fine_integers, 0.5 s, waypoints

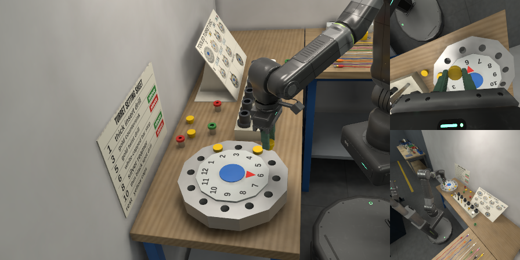R 526 101 186, -1 0 -100, 63 78 -1, 32. Base. Camera 781 919 895, -5 -80 -60, -98 16 -13
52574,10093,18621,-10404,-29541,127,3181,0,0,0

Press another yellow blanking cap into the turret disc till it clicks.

55787,19613,13318,-10907,-29433,-17,1780,-18,-19,0
